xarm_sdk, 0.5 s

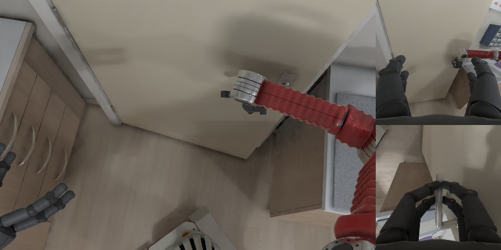R 408 -484 979, 2 -40 -92, 77 -58 27, 0, tips 20 -3 145, 18 12 147, -18 10 147, -18 -9 147. L 461 84 1330, 38 -91 -16, -90 -40 15, 126, tips 18 74 147, 18 -74 147, -18 -74 147, -18 74 147. Camera 222 -80 1915, 25 -18 -95, -58 -81 1
right.set_servo_cartesian([408.0, -484.3, 978.6, 163.6, 16.9, 48.1])
right.set_gripper_position(0)
right.move_thumb(19.7, -2.6, 145.3)
right.move_index(18.4, 11.9, 146.8)
right.move_middle(-18.4, 10.0, 146.9)
right.move_ring(-18.4, -8.5, 146.5)
left.set_servo_cartesian([461.3, 84.5, 1330.1, 137.2, -77.1, -24.0])
left.set_gripper_position(850)
left.move_thumb(18.4, 74.0, 146.6)
left.move_index(18.4, -74.1, 146.5)
left.move_middle(-18.4, -74.1, 146.5)
left.move_ring(-18.4, 74.1, 146.5)

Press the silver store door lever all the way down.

right.set_servo_cartesian([360.3, -384.5, 986.2, 162.7, 8.6, 37.6])
right.move_thumb(18.6, 22.5, 128.5)
right.move_index(18.4, -27.8, 120.8)
right.move_middle(-18.4, -26.4, 122.1)
right.move_ring(-18.4, 26.7, 121.5)
left.set_servo_cartesian([461.4, 84.4, 1330.2, 137.4, -77.1, -24.1])
